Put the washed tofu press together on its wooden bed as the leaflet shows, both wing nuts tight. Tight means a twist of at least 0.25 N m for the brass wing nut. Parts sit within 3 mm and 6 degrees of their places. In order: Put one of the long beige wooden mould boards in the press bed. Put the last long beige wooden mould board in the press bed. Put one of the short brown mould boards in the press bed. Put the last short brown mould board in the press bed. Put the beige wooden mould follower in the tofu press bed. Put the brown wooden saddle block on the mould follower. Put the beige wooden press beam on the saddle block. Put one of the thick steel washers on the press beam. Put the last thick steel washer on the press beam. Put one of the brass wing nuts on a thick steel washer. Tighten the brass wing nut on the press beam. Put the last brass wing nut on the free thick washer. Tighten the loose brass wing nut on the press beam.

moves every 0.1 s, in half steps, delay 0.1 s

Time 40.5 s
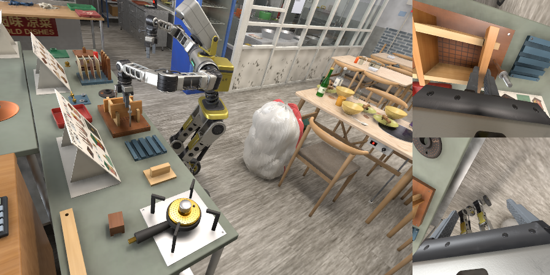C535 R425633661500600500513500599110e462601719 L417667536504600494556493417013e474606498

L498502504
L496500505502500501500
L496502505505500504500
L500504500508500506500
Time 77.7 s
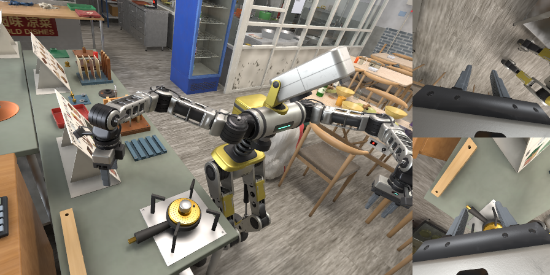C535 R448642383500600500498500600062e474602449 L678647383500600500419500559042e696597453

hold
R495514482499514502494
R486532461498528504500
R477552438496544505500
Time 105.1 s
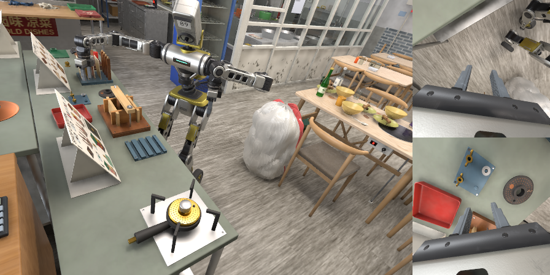C535 R340662592500600500519500598043e366614659 L528644516500600500509500600042e594605541

R440556548
R460570532
R477578518
R490572507
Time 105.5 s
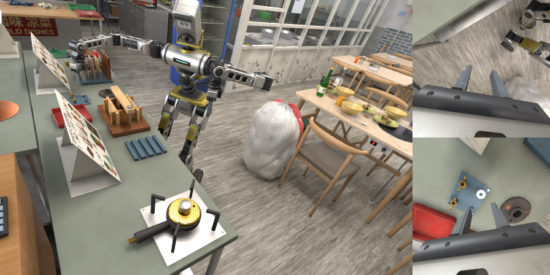C535 R330676600500600500519500598043e367616661 L528644516500600500509500600042e594605541

R497558501
R501534498
R501514498
hold
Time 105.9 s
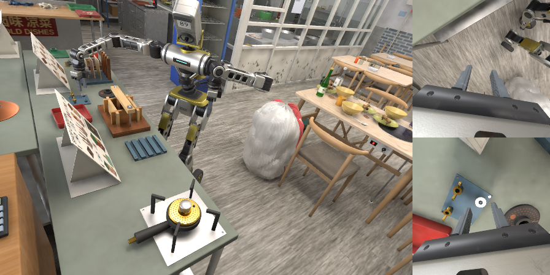C535 R330685600500600500519500598043e367617660 L528644516500600500509500600042e593605541

hold
hold
R500516500
R500534500
R500540500
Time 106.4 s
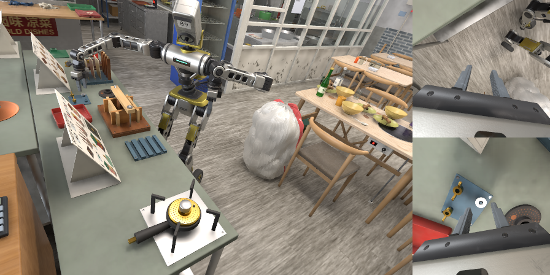C535 R330687600500600500519500598043e367617660 L528644516500600500509500600042e593605541

R500536500
R499524497
R501512498
R500504500
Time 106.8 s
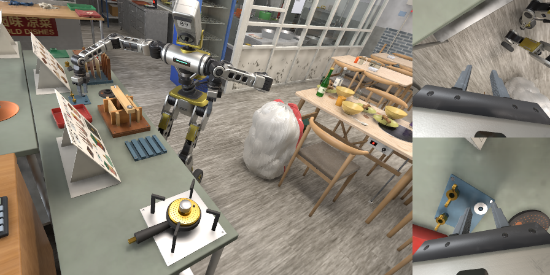C535 R330694599500600500519500598043e366618658 L528644516500600500509500600042e593605541

hold
R500500500500500500460
R500500500500500500460
R500500500500500500461
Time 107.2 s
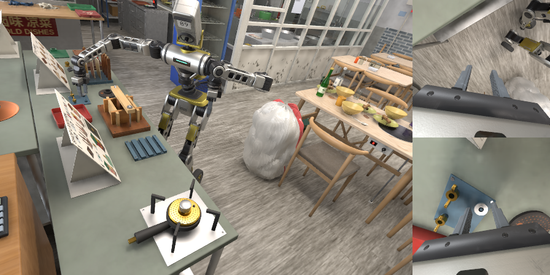C535 R330694599500600500519500598029e366618658 L528644516500600500509500600042e593605541

hold
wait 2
R503474499
R508448497
R532428488
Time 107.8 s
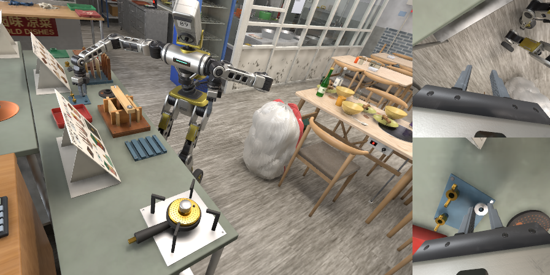C535 R330690599500600500519500598029e367617660 L528644516500600500509500600042e593605541

R560422478
R578426471
R587434466
R592440464
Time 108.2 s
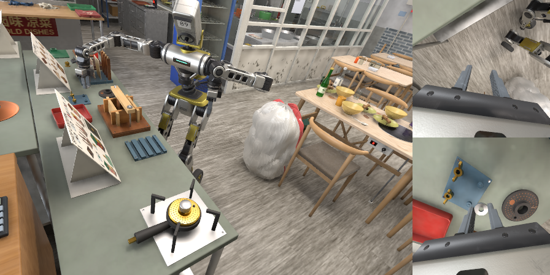C535 R344674594499600500519500598029e367615662 L528644516500600500509500600042e593605541

R597444464
R598444462e492490474 Le499500502
R598444462
R598444462
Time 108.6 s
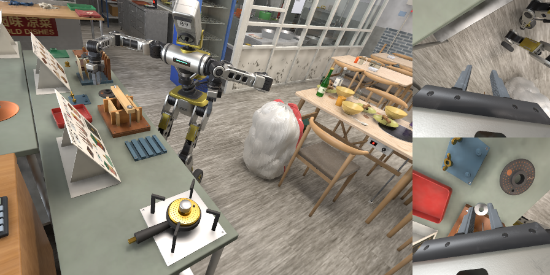C535 R364661586499600500519500598029e366614657 L528644516500600500509500600042e593605541

R597448464
R591454466
R581466470
R553498480
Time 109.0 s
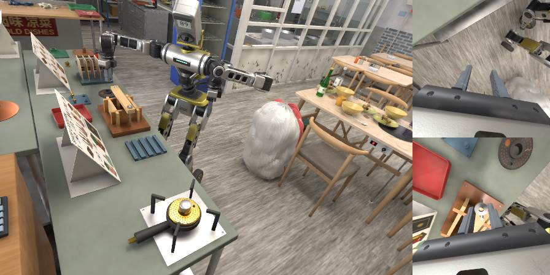C535 R385651579499600500519500598029e364612644 L528644516500600500509500600042e593605541

R524526491
R508526497
R501512498
hold
